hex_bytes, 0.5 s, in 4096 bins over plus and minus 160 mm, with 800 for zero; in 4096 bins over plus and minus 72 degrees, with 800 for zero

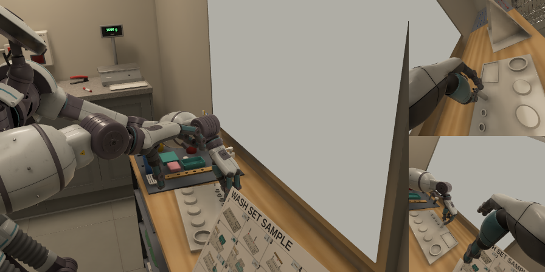R -88 413 887, 34 88 32, 65 -47 60, 119, tips 21 -14 152, 30 130 154, 6 130 155. L 42 678 1171, 2 100 -2, -66 3 75, 0, tips 7 -47 153, 37 -70 154, 9 -55 87. Base. Camera 762, -2 36 93, 100 5 0

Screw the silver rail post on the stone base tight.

800800800800800800000800800800800800800800800800800800800800800800EE88E685D8067397A7803800800800800800800
